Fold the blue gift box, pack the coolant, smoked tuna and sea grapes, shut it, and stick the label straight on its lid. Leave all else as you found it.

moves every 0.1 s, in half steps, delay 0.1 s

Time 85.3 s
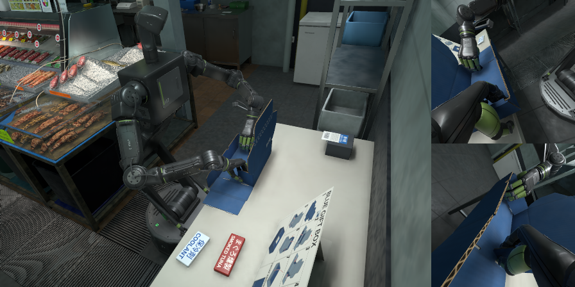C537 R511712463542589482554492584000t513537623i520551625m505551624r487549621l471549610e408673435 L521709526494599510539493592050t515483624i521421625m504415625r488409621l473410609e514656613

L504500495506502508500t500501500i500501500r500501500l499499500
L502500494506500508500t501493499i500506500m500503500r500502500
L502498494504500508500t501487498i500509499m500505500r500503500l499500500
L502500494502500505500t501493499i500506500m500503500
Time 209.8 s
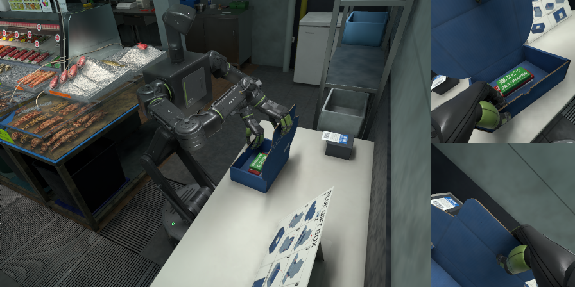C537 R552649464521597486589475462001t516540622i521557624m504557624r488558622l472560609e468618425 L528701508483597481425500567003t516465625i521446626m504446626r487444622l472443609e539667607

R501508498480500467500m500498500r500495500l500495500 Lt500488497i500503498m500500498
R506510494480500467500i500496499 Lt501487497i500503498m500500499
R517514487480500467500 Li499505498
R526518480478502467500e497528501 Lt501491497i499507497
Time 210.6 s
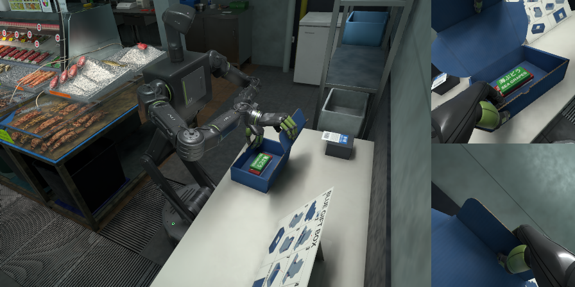C537 R562653458561568459565428477000t516541622i521556624m504555624r488553622l472555609e466629425 L527700508483597481425500567000t515461624i521447625m504448624r487450622l473448609e539666606

R553558464480500472500e512546521 Lt501488496i500507497m500501499
R548564466483500475500e514548526 Lt501490496l499500500
R545568469485500478500t500505498m500498498r500498499e518550534 Lt501488496
R536566475488500481500t500502499i500496499m500499499r500499499e518546534 Lt501487495i499508497
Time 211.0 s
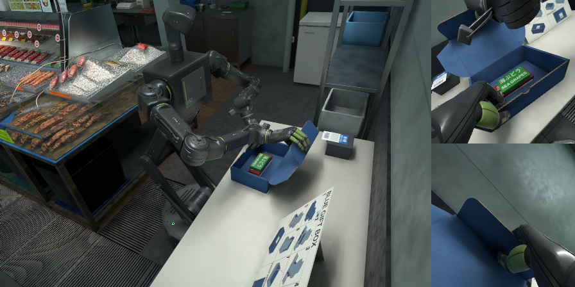C537 R574664450572549451550414487000t516543622i521557624m504556625r488554622l472555609e469639429 L528700508483597481425500567000t516461624i521447625m504448624r487450622l473448609e539666606

R526558481491500488500t500499500i500499500m500499500r500499500
R506524494497500497500t500497501i500502500m500502501r500502500l500502500
R482474509504500508500t500494501i500504500m500504500r500505500l500505500 Lm500502500
R474454514507500511500t500485502i500511500m500513500r500512500l499514500
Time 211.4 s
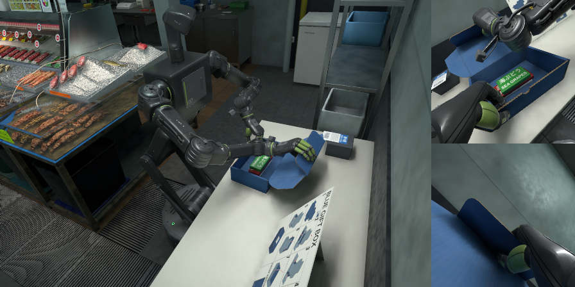C537 R578672447575543450545411491000t516543621i521560625m504557625r487555622l472556609e472646434 L528701508483597481425500567000t515461624i521447625m504448624r487450622l473448609e539667606

R484472509t499481502i500512500m500512500r501509499l500513500
Rt499479503i500512500r500510500l500511500 Lt501489496i500507497m501501499l498500500
Rt499482502i500508500r500507500 Lt501492497i500506498
Rt500486501
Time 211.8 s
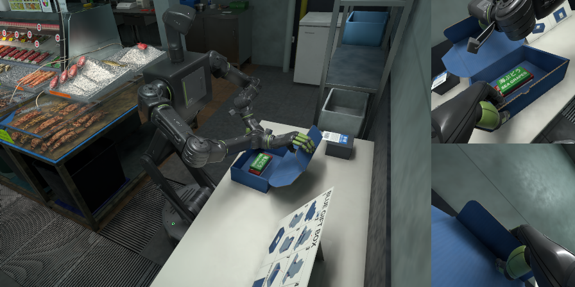C537 R575666449573547451548413489030t515526623i521574625m504569625r488566621l472570609e470642431 L528701508483597481425500567000t515461624i521447625m504448624r487450622l472448609e539667606

Rt500490501i500501500r500502500 Lt501490497
Rt500505500m500499500r500498500l500498500 Lt501488496i499507497
Rt501515499i500495500m500498500 Lt502486496
Rt501521496i500492499m501497499l500499500 L497496501
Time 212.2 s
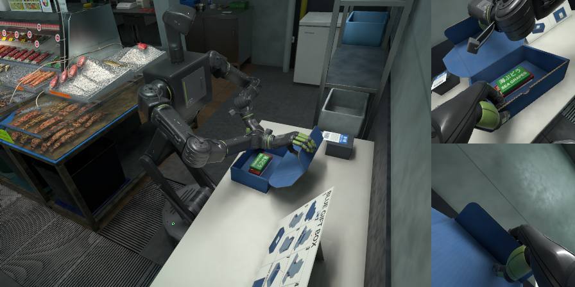C537 R575666449573547451548413489037t515520624i521577625m504569625r488569622l472571610e470642431 L528701508483597481425500567000t515461624i521447625m505448624r487450622l473448609e540667606

Rl500499500
Rt499493501i500495500m500502500r500502500l500502500 L498498499m500502499r501502499
Ri500497501
R496498501i500497501 Lt501491497i500506498r500502499
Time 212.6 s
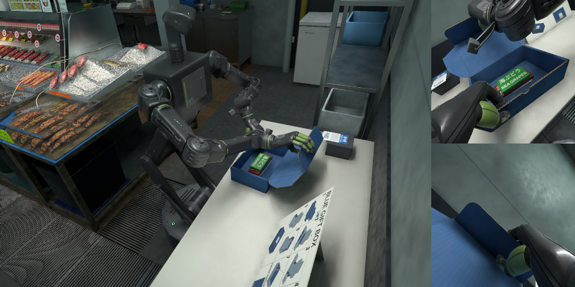C537 R575666449573547451548413489022t515533622i521571625m504568624r488568622l472571610e470642431 L528700508483597481426500567000t515460624i521446625m505448624r488450622l473448609e540666606

R480484510502500505500t500495501 Lt500497499i500502499m500501500r500501500l499500500
R464466519507500511500i500496500e490472481 Lt500501500i500499500m500499500r500499500l500499500
R455456525508500513500e488466479 Lt500503500i500497500m500496500r500496500l500498500
R455456525508500513500e488470481 Lt500505500i500495500m500494500l499495500
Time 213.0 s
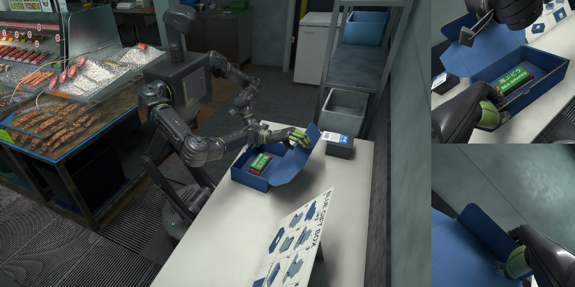C537 R570662452571552453553416486030t515524624i521569626m504569625r488570622l472572610e468640429 L528700508483597481425500567001t515462624i521445625m505447624r488450622l473448609e539666606

R457458525508500513500e492474487 Lt500517500i500483500m500483501r500481500l499480500
R457454525509500512500i500499500e492472487 L498494499t500515500
R454436528509500512500e496462488 L498472499t500511500m500488501r500487500
R450422529508500513500i500501500e498454489 L497448501i500496500r500492500l501493499
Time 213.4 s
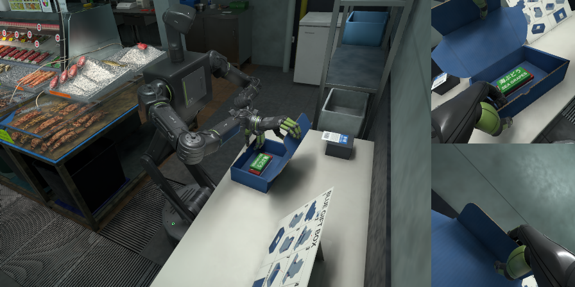C537 R561653458565562457560423480029t515524624i521567626m504570625r488570622l472572610e466633425 L528700508483597481425500566031t515477625i521430625m505431625r488433622l472430610e539666606

R444422510506500513500e483452481 L503438503l501497500
R438436484505500510500i500502500e461460472 L513442507
R436460452504500506500e430474458 L528454516
R437482427e404486454 L538468526
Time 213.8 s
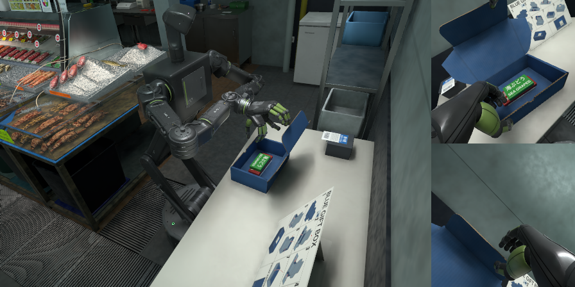C537 R549638458560569460566429477030t515524624i521569626m504570625r488570622l472572610e462624421 L530687509483597481425500566035t515479625i521428625m505429625r487427622l473425609e544662605

R436488416e388490456 L543476534
R438492417e383494465 L544482539
R444498419509500505500e385490477 L544482539
R453506422516498514500e393482486 L546484537
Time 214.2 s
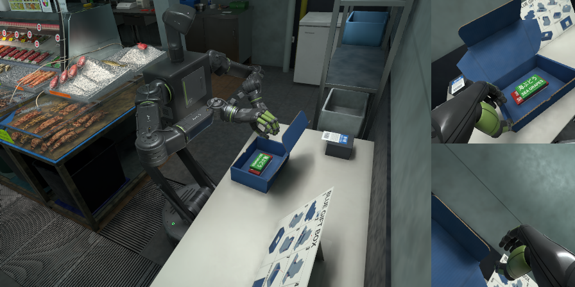C537 R535636440559570461567430476030t515524624i521569626m504570625r488570622l472572610e438621412 L540683516483597481425500567035t515479625i521428625m505429625r487427622l473425609e545653615

R469514436521496518500e420480493 L549484536
R485520452524496521500 L549484534499500502500
R495524466526496524500 L549482534
R499522474528496523500 L552482533
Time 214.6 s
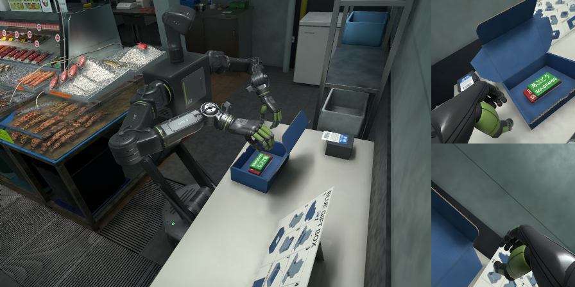C537 R529641428549584475577445467030t515524624i521569626m504570625r488570622l472572610e420617410 L551680524482597481426500567035t515479625i521428625m505429625r487427622l473425609e543644625

R501524479528496523500 L551482529499500502500e493462521
R504524482526496522500 L552480520501502504500
R506524483526494524500 L556480509502502507500
R507526486527494524500 L559480500502502511500
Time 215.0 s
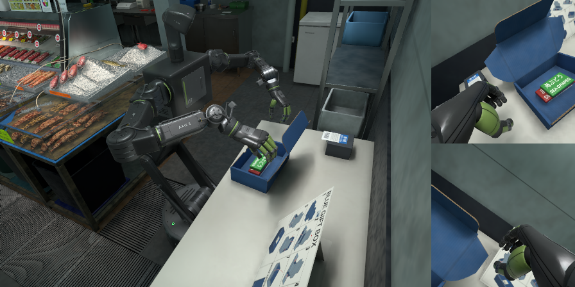C537 R529647424534594495586467461030t515524624i521569626m504570625r488570622l472572610e419615410 L563676529480596482426497567035t515479625i521428625m505429625r487427622l473425609e542636630

R507526486528496523500 L558480486504504514500
R509528486528496523500 L555482477505504517500
R509528486528496523500 L551482469505504517500
R507526487526496522500 L548482466505504517500
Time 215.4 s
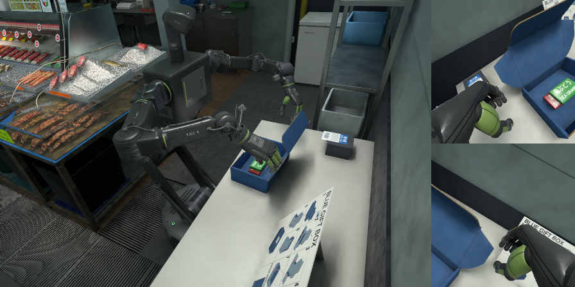C537 R531653421517597517591491459030t515524624i521569626m504570625r488570622l472572610e424614410 L575672525468594485429487569035t515479625i521428625m505429625r487427622l473425609e547639622

R507526487526496524500 L547482463505504517500
R507526487527494524500 L547482463504504518500
R509528486528494523500 L549484464504504518500
R509528486526496522500 L549484462505504517500
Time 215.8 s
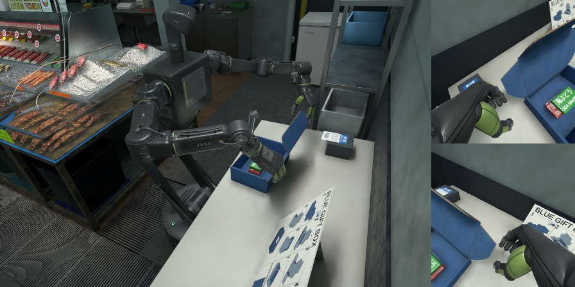C537 R532660419499593537592515464030t515524624i521569626m504570625r488570622l472572610e432616411 L586669517455589490434474571035t515479625i521428625m505429625r487427622l473425609e554640606

R508528488526496522500 L549482462505504517500
R506526489524496521500 L544484467503502516500
R502516494515498512500 L526490480501502509500
R500502500 L506496496501500503500
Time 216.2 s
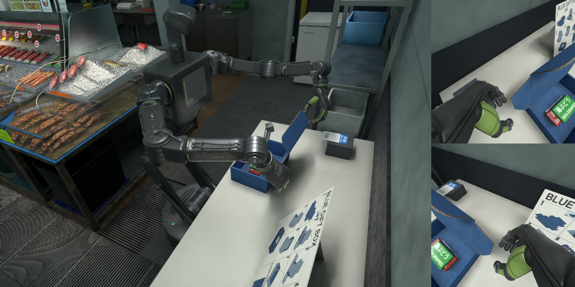C537 R534666417484583554589536471030t515524624i521570626m504570625r488570622l472572610e444619413 L595666509444582494440464571035t515479625i521428625m505429625r487427622l473425609e559637587

L497496503
hold
R497498501
hold
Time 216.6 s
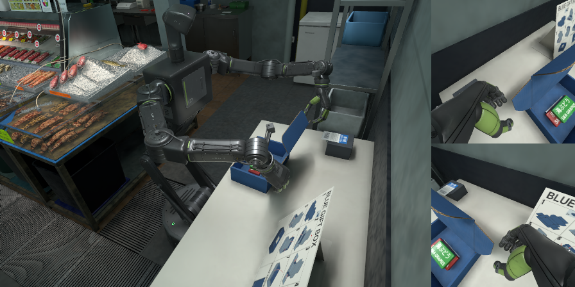C537 R534666417484582555589536471030t515524624i521569626m504570625r488570622l472572610e445620414 L595665509443582494440464571035t515479625i521428625m505429625r487427622l473425609e560636585

L500500500
hold
hold
hold
R514504515501500504500t500505500i500494500m500496500r500495500l500495500e526496509 L491506484501498503500t500494500i500504500m499505500r500506500l500504500
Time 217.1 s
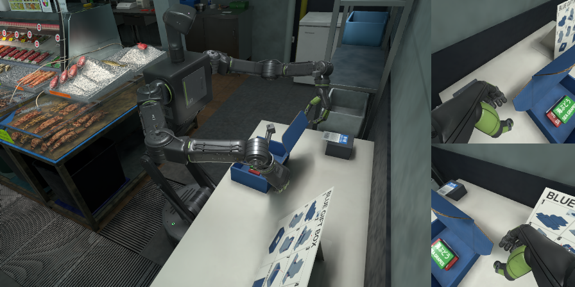C537 R534666417484582554589536471030t515524624i521570626m504570625r488570622l472572610e445620414 L596666509443582494440464571035t515479625i521428625m505429625r487427622l473425609e560636585

R528512529504500508500e545496516 L482512466504498506500
R529510533502502505500i500494500m500496500r500495500l500495500 L479512463505498504500t500494500i500504500m500505500r500506500l500504500
R518506532499504502500t500504500i500494499m500496500r500495500l500494500 L478508471503496499500t500495500i500504500m500505500r500506500l500505500
R512500532498504499500t500504500i500494499m500496500r500495500l500494500 L477500475501494498500t500496500i500504500m500505500r500506500
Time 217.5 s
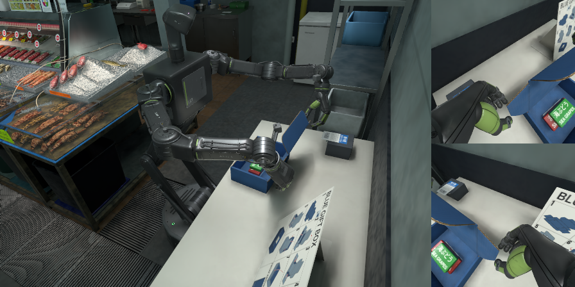C537 R538668421481581556587540472021t515528624i521564626m504566625r488565622l472567610e451619416 L593668504441581496440460569026t515473625i521432625m504433625r487433622l473429609e559636580

R510502531497504501500t500504500i500494500m500496500r500495500l500494500 L478500479t500496500i500504500m500505500r500506500l500505500
R508502524497504501500t500504500m500496500r500495500l500494500 L483500483501498498500t500496500i500505500m500505500r500506500l500505500
R506500513t500504500i500496500m500496500r500495500l500494500 L491502490501498498500t500495500i500504500m500505500r500506500l500505500
R502500505t500504500i500495500m500496500r500495500l500494500 Lt500495500i500505500m500505500r500506500l500505500
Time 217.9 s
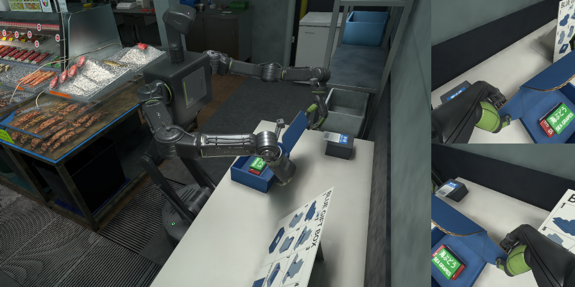C537 R541669427483582555586540468011t515533624i521557626m504561625r488559622l472560610e453619416 L589669499442582494438461567015t515468625i521437625m504439625r487440622l473435609e559638579

Rt500504500i500495500m500496500r500495500l500495500 Lt499495500i500505500m500506500r500506499l500505500
Rt500505500i500495500m500496500r500495500 Lt499495500i500505500m500506500r500505499l500505500
R495496502500502500500t500499500i500499500m500495500 L497496503500498500500t500495500i500505500m500506500l500506500
R494496504495514502500m500495500 L494496504505486498500t500495500i500505500r500502500l500506500e503490510
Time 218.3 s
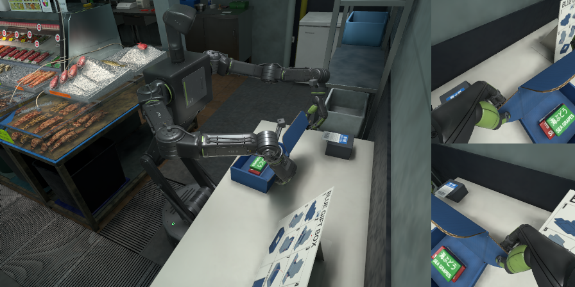C537 R542669428483582555586540468004t515536625i521553626m504556625r488553622l472554610e453619416 L589669498443582494437461567003t515463625i521443625m504446626r487447621l473441609e559638579

R492496506490526505500t500499499m500495500 L492496504511474493500t500499499i500505500m500501499
R492494506489532507500t500507499i500495499m500501500r500496500l500496500 L492494506512468491500t500495498i500501499m500502498r500504500l500506500
R492494506488532509500t501512497i499493498m500501499 L492496506512468491500t501490497i500502499m500504498
R492494506487532508500t501514496i499492497m500500498 L490496505513468492500t502485495i499502498r500502499
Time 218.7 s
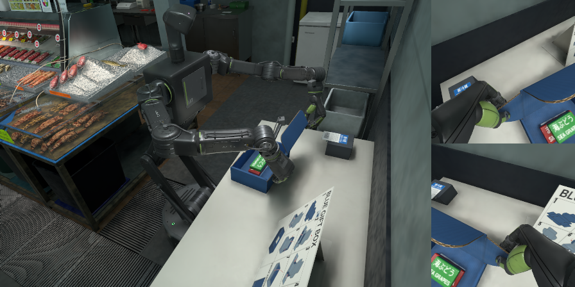C537 R541669428489584553578540452001t515536624i521553626m504552625r488551622l472553610e450616415 L588668498447584490426460553001t514463625i521447626m504448626r487449622l473447610e559637582

R491494507487532508500r501496498 L490494505513468494500t502485495i499504498r501502499
R490494509488532509500t501513496i500492497r501495498 L486494504513468494500m501504498r501503499
R489492513488532509500r501494497e513476507 L483494505513468492500m501505498
R488492515488532509500r501494497e510470508 L482492504512468491500i500503499r501504498
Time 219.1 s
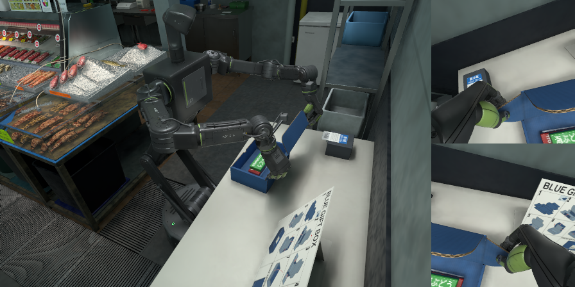C537 R540668429495588547562539432000t515538624i521551626m504553624r487551623l472549610e450612415 L586668499455588486413460530000t515461625i520447624m503448626r487448622l473450610e560635584

R488492517489532507500i499493497 L480492503511468493500r501505498
R491490520489532507500 L477492500511468493500
R491490525488532509500 L475492498513468492500
R493490527488532509500 L472492494513468492500
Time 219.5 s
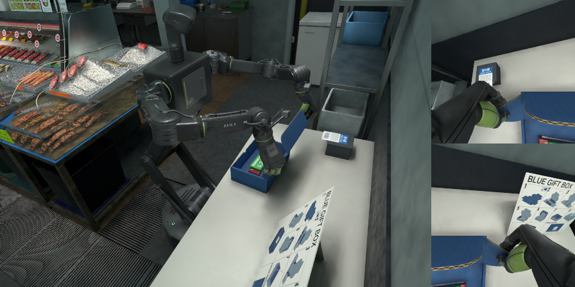C537 R538666432501592539541536416000t515538624i522551626m504553624r487551623l472549610e452606417 L583666500464592484407465505000t514461625i521447625m504447626r487448623l473450610e560634582

R496490530488532509500 L469490491513468494500e503482463
R500490536488532509500 L465492484511468493500e503472461
R506492544489530507500 L464492477511470493500e501468454
R511494546492522506500 L464494470510476495500t501488496i500507498e499468449
